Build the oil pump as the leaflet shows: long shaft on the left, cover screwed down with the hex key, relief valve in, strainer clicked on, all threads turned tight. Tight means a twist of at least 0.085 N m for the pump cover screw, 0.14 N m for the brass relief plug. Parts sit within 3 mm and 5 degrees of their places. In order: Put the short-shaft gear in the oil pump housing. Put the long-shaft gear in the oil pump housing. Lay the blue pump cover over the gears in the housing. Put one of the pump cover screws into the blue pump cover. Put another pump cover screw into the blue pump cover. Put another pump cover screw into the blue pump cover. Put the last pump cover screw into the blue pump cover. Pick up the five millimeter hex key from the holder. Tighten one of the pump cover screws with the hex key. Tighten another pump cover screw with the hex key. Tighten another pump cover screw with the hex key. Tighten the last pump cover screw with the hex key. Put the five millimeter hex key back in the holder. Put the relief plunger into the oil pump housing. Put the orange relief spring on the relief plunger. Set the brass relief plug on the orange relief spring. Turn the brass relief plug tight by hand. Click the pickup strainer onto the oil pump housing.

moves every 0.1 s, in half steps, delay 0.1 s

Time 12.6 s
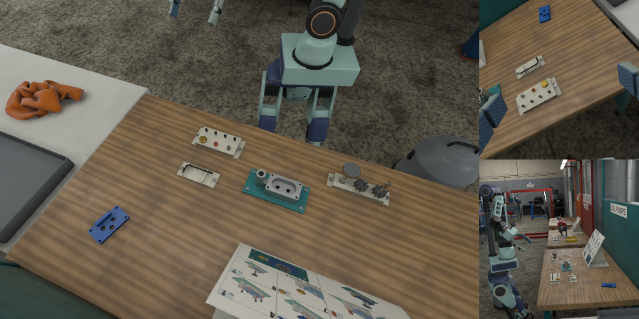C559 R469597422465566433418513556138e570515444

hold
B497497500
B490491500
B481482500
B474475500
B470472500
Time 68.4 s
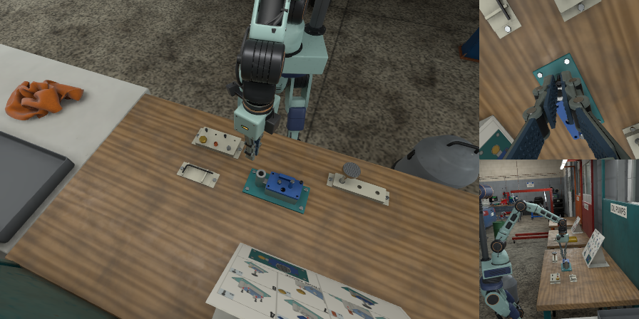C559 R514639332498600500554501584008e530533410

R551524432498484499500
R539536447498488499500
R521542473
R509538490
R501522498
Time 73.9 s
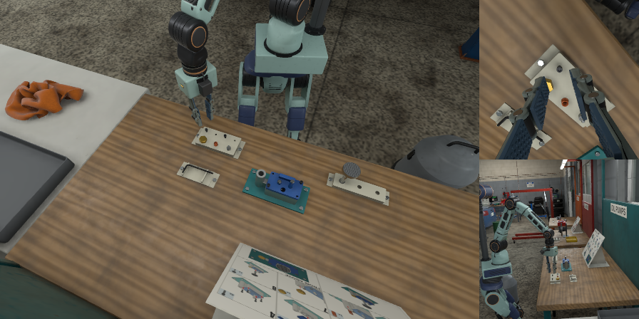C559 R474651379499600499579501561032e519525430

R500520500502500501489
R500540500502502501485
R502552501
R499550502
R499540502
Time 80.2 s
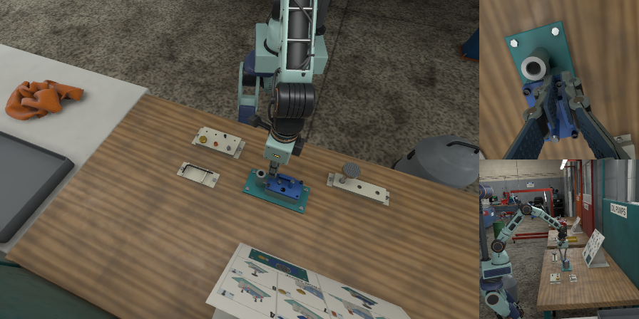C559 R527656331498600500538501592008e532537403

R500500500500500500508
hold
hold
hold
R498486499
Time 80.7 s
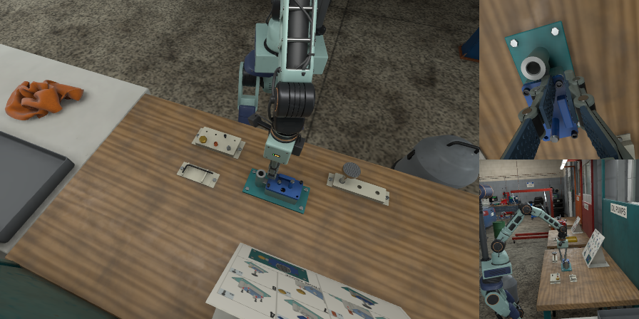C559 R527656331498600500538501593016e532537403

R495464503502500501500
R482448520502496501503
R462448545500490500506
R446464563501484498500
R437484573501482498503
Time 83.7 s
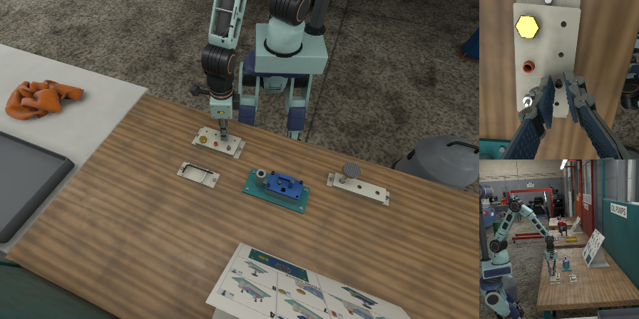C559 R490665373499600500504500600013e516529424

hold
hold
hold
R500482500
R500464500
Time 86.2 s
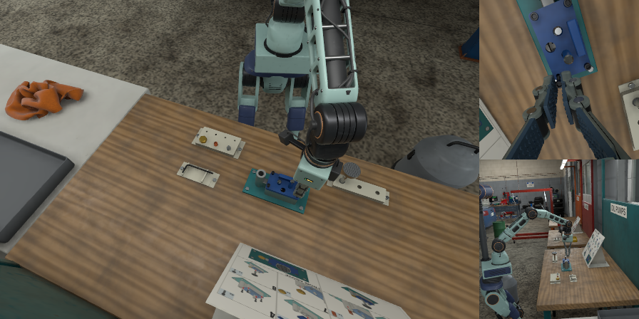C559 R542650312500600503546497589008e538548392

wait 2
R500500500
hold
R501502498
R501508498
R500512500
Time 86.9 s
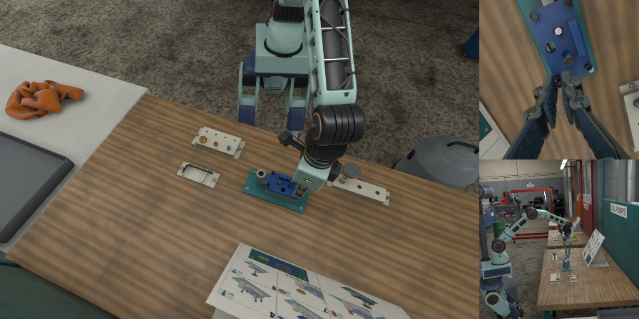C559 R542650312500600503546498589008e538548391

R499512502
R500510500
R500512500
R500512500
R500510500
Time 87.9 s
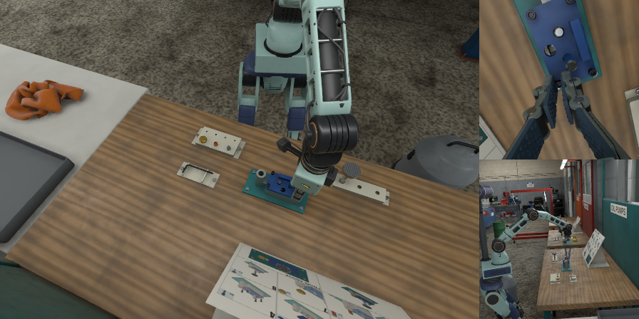C559 R542656312500600503546498589008e538550390

hold
hold
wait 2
R500500500500500500510
R500500500500500500507
hold
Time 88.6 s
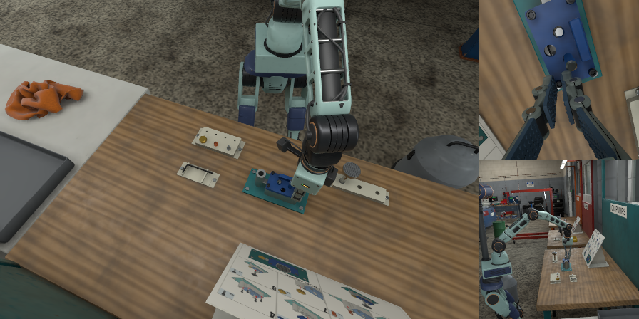C559 R542656312500600503546498589016e538550390

hold
hold
R499484498
R493462494
R472458481498500499500
R443474467497500495503
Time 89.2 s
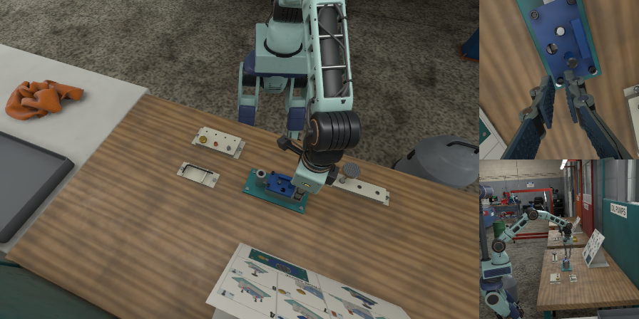C559 R541650311500600502546498589015e537549391

R415496471495500488500
R398506493489498480504
R387508515486498475500
R390506528486498475500
R392510535486498475500
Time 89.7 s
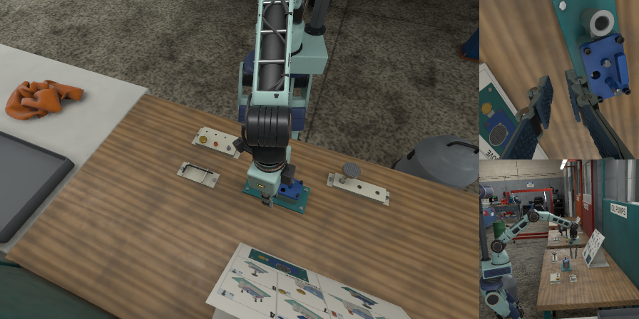C559 R519650309513599496544498590021e521551393

R393508539486498475505
R393508545486498475500
R398508549486496477500
R403510555488496478500
R399510558488498476504
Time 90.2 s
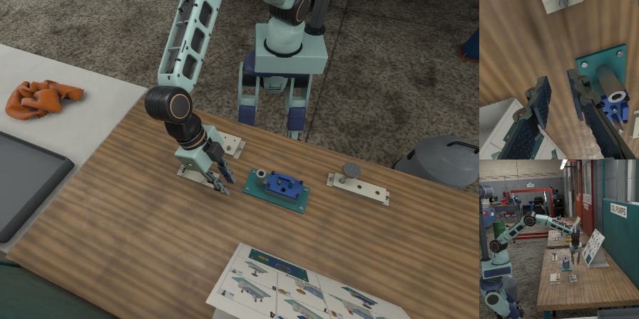C559 R488653322538591484541499591026e492556408

R405510560488498476500
R409508561488498478500
R419508562489498480500
R436508562491498483500
R456506552493498488500
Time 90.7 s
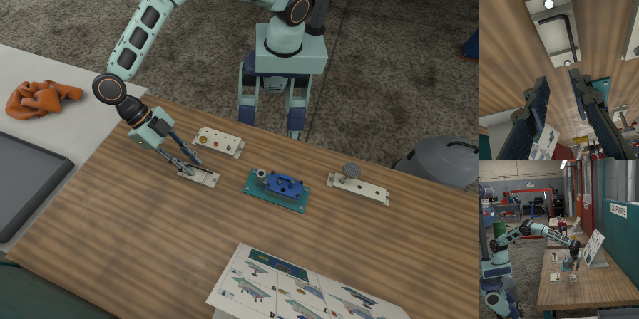C559 R465655337555580476539500592030e477567418

R469502541497498491503
R482502526498500493500
R493502510
hold
R500500500502498501503
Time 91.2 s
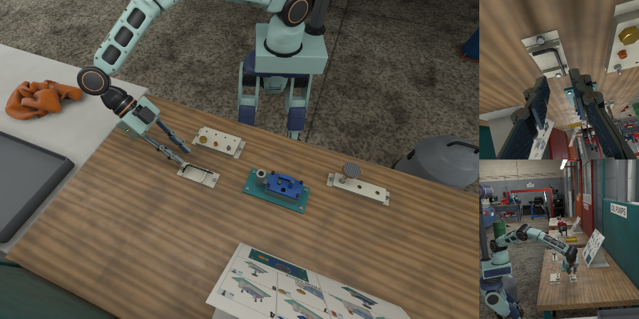C559 R458656347561574474539501592030e471572424

R500500500500498500503
R500500500500500500500
hold
hold
R502504499500500500489
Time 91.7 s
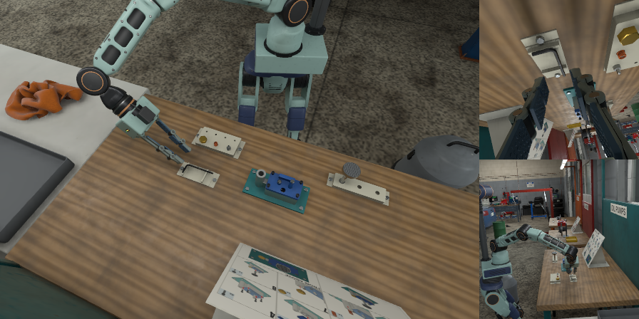C559 R458656347561575474538501593033e471572424

R514520494502500501500
R526536489501500502490
R535546487501500502500
R534548489502500501500
R528540490
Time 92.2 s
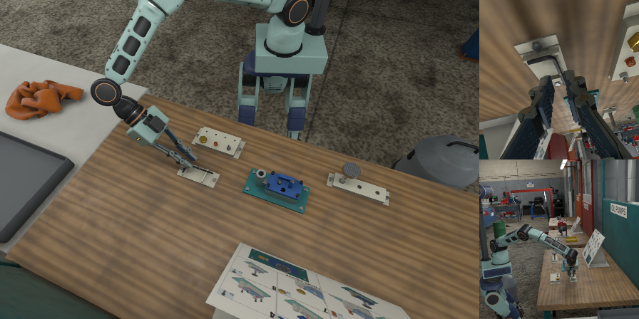C559 R463664345561575475538500593017e471572423

R521530492
R509514497
hold
R500500500
R500500500500500500491
R500500500500500500491
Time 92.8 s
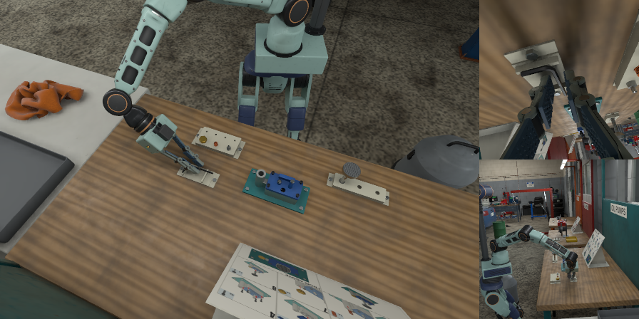C559 R467669343561575475538500593017e472574421

R500500500500500500483
hold
hold
hold
hold
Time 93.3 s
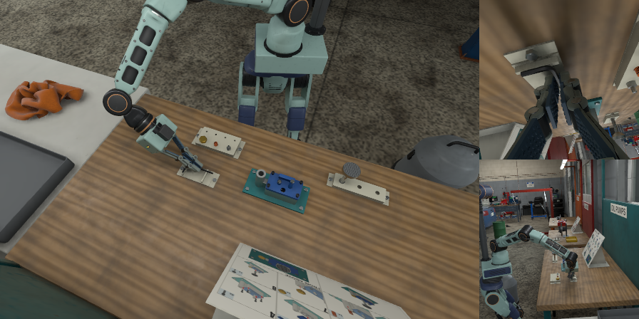C559 R467669343561575476538499593004e472574421

hold
R500482500
R502464499501498502500
R514458494502496515500
R531462488504494528500
R546464484508490542500
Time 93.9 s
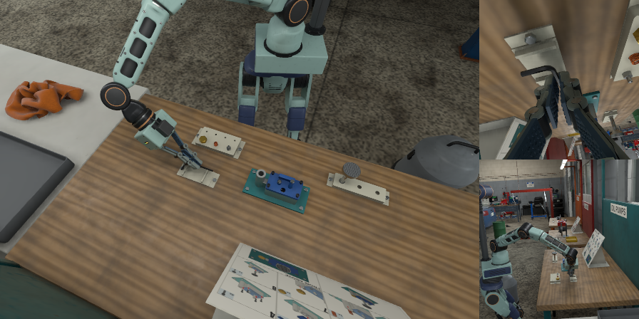C559 R469662342555580477536502593004e477563421

R558468482511488555500
R563468479511488562500
R565464478512486564500
R563464479513486562500
R565464478510486564500
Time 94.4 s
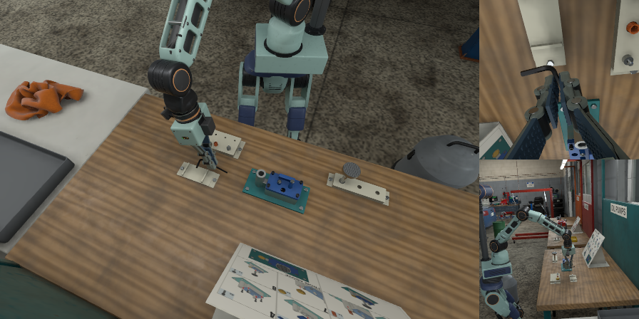C559 R485652337509599489522509597004e510537413

R565464478510486564500
R565462478512486564500
R563462477512488564500
R559464478510488564500
R554466479508488557500
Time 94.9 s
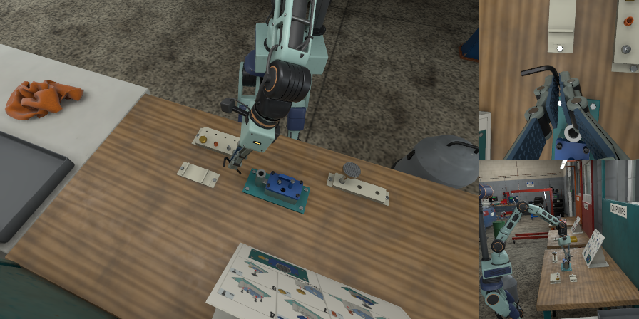C559 R500642331458591496506508600004e537533408

R546470480508490550500
R536478485507492540500
R524484490504494528500
R512492495502498515500
R504498499501500504500
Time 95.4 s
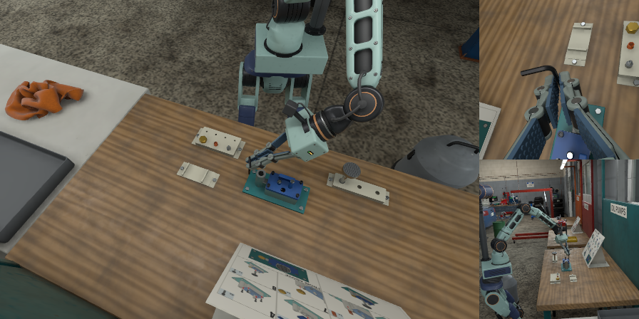C559 R512634325425566495495502600004e557539400

hold
hold
R524502490500496500500
R549506481501490498500
R559510478500490500500
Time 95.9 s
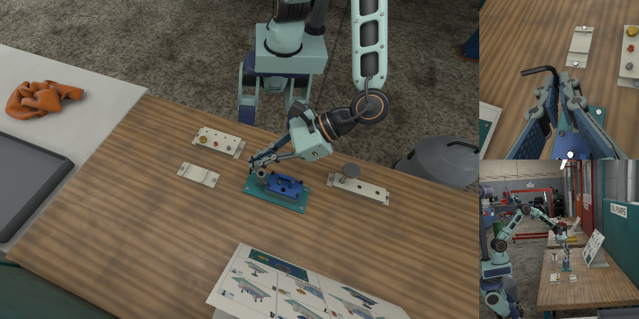C559 R514634325425565494494502600004e558539400

R552516480500494500500
R537524486
R519526493
R507518498
hold
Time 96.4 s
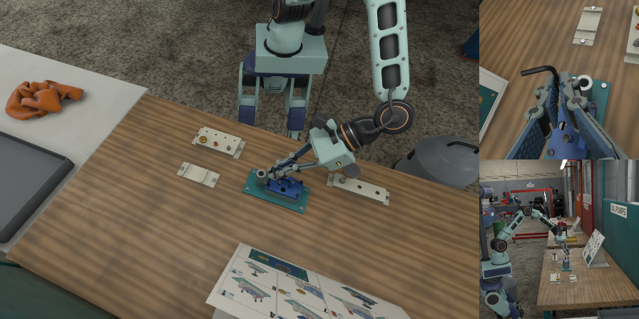C559 R526640320425565491489501599004e563544396

hold
hold
R499504502
R499508502
R500512500
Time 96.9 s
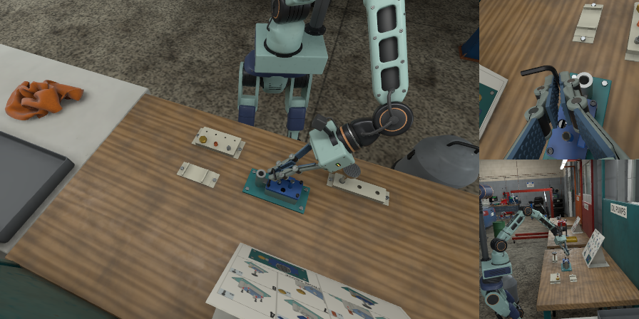C559 R526641320425566491489502599004e563544396

R500514500
hold
hold
R500500500
hold
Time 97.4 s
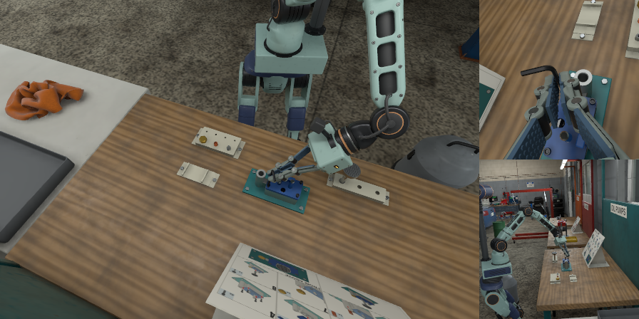C559 R526643320425566491489502599004e563545395

R500500500500500500510
R500500500500500500507
hold
hold
R500500500500500500506
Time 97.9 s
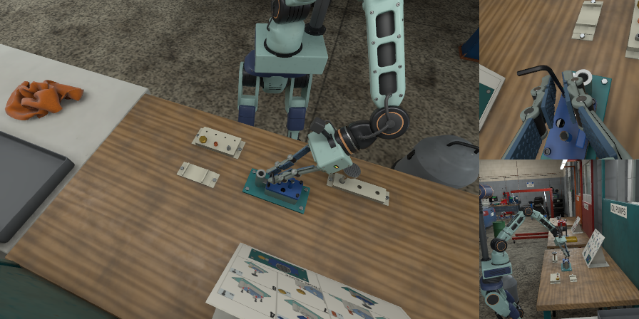C559 R526643320425566491489502599013e563545395

hold
hold
hold
R500500500500500500507
hold
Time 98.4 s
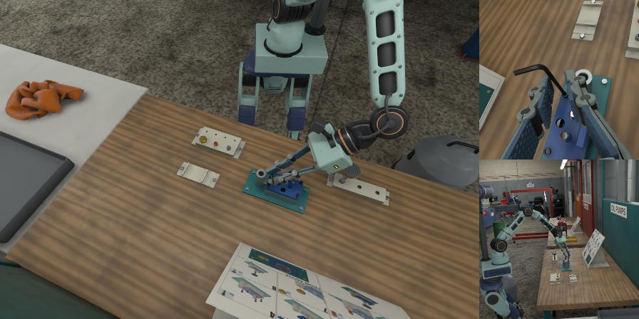C559 R526643320425566491489502599020e563545395

hold
hold
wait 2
R499496498507482498500
R495494494512464495500
R493492496515456492500
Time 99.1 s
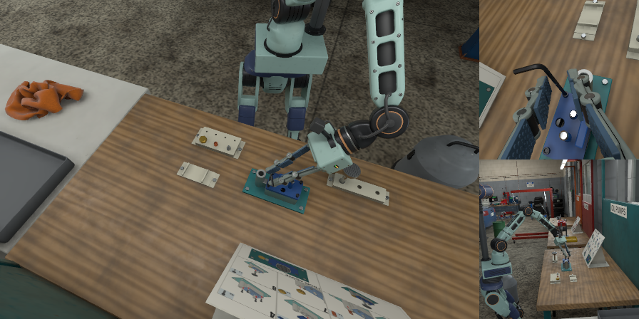C559 R526643320426566488484499599026e562544396

R493492494517450491500
R493492494516450488500
R495492494515452484500
R497494497516454480500
R496494499517456478500
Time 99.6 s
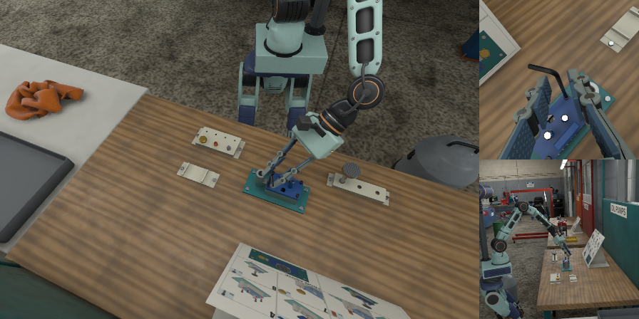C559 R524641319443576469442489581026e552533407

R495492496519456477500
R495490494521456477500
R496492493523458478500
R496492493528460477500
R496492493532462478500
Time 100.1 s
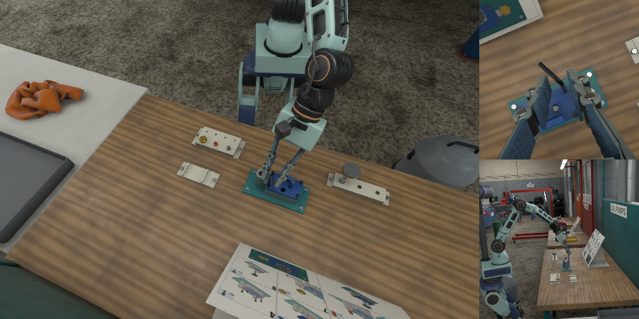C559 R523639318476592470411491545026e531530413

R498492493533464481500
R500494494535464481500
R498496493537466482497
R498498493537468486500
R502500494536468490496e465596427
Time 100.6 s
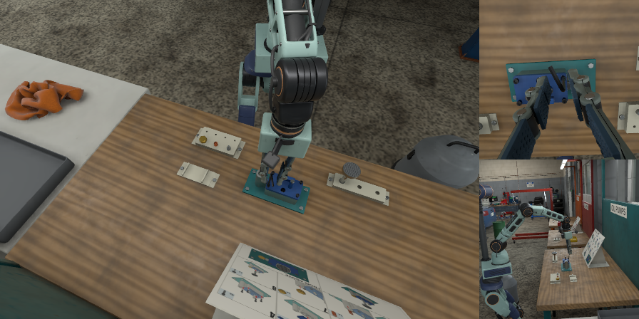C559 R522637316499600498401499512023e518545399

R504498495531472493500e451614431
R493500496526480495500e455622439
R492500500518490497500e475588459
Re492538483
R499502502
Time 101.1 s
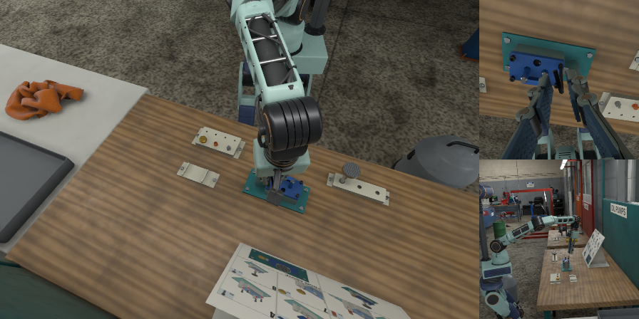C559 R522636315503598522400505494021e510569387

hold
hold
hold
R501502504493502502496
R501504511489502503493
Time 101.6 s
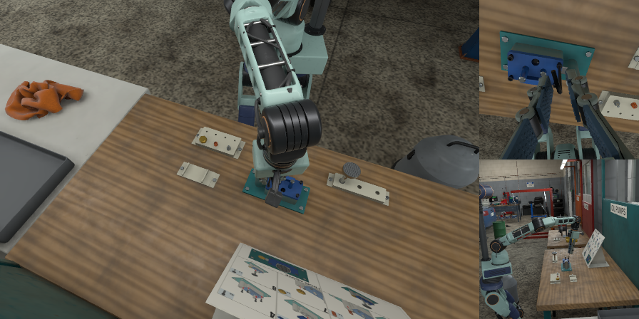C559 R522637315503598522400504494021e510569387

R500502515487504502500
R502504513487504502500
R502504509491502502500
hold
hold
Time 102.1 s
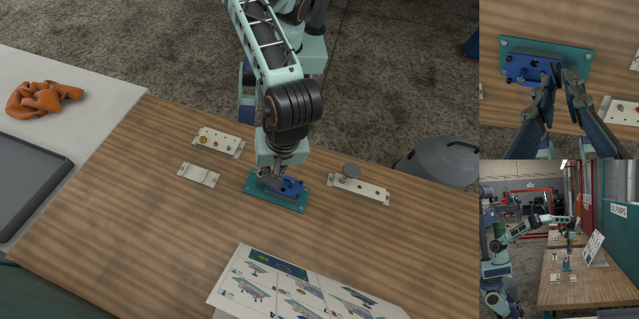C559 R522638318500599511400501496014e503560396

R500500500501500498486
hold
hold
hold
hold
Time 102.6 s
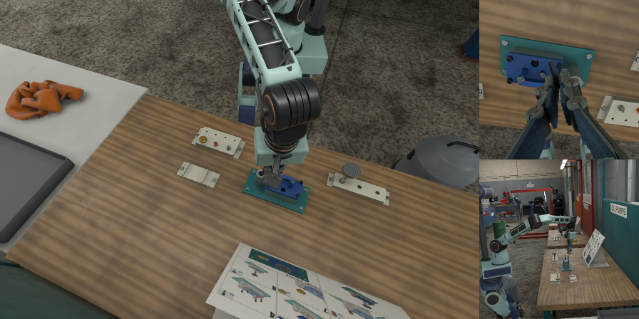C559 R522638318501599511400501496004e503561396

hold
hold
hold
R502500509488500505500
R505500518477500508500
R504500516482500505500
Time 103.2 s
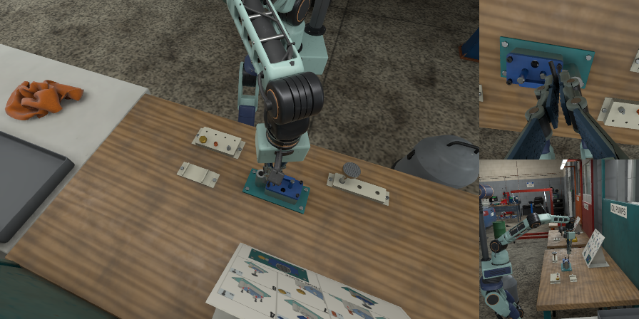C559 R523638319498600505400499496004e502558398

hold
hold
hold
R499500502500544500500
R499502502500588500500
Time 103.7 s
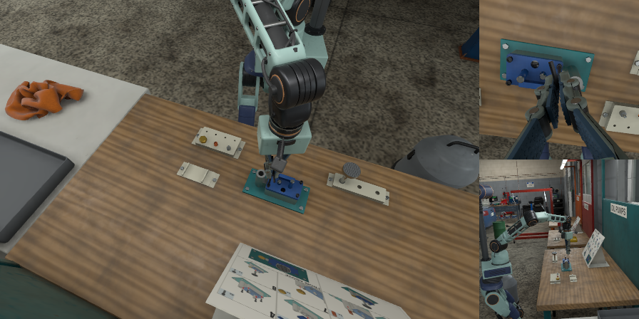C559 R523638320497600499400497501004e500553403

R499502502500602500500e519482499
R499502502502604501500
R499502502502604499500
R501502502502604501500
R501502502502606501500
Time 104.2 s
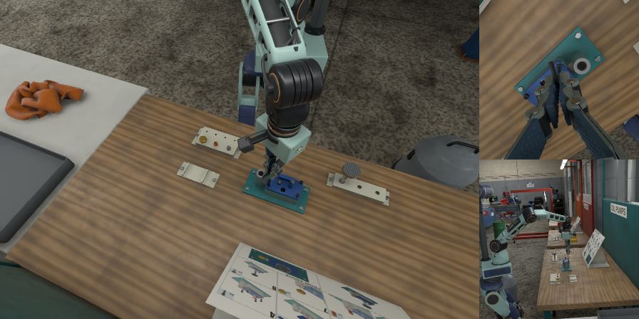C559 R523638320498600500453499588004e507547404

R502502501500602500500
R502504501500604500500e523490499
R502504501502604501500
R500504500500604500500
R499504502500606500500
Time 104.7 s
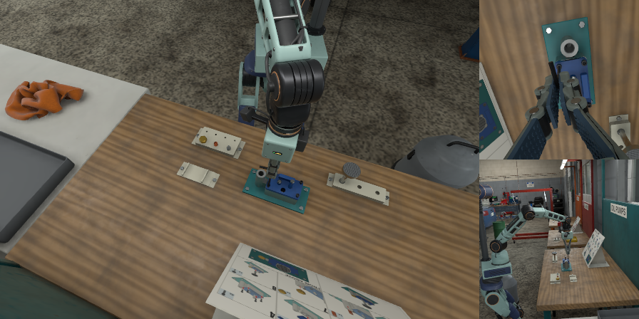C559 R523638321498600500548502588004e515543404

R502504501500604500500
R502504501502604501500
R502504501502604501500e520494496
R501504502500604500500
R499506502500604500500
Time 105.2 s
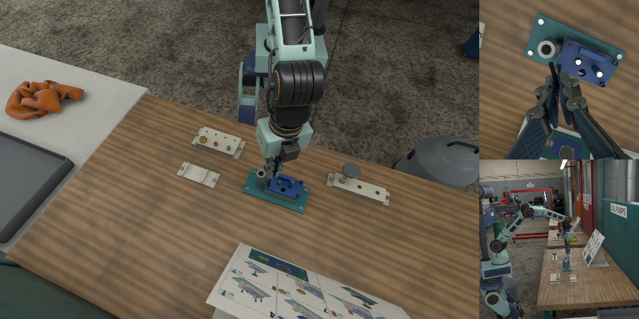C559 R523638321497600500598503517004e520540404

R502506501500604500500
R502506501502604501500
R502506501500602500500
R502506501500604500500
R502506501500604500500
